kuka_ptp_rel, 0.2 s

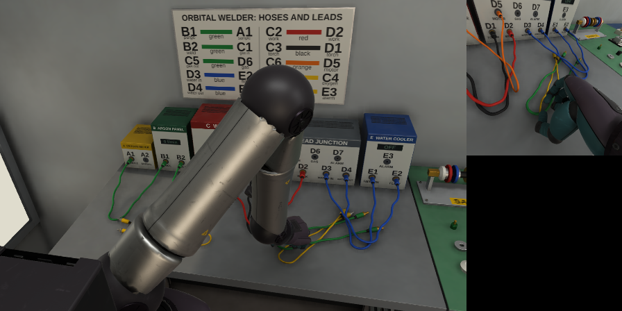R joints 56 46 23 125 -3 -28 14, 468 -197 40, 31 28 -91, 67 -74 0, 7, tips 17 32 106, 18 63 108, 7 44 74, -10 40 66, -21 39 60. Torso joints 692. Base. Camera -269 -260 761, 83 21 -53, 21 -98 -5

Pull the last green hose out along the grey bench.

PTP_REL {A1 -1.24, A2 1.42, A3 -0.53, A4 -0.51, A5 0.70, A6 -1.13, A7 -0.33}
GRIP(6.8)
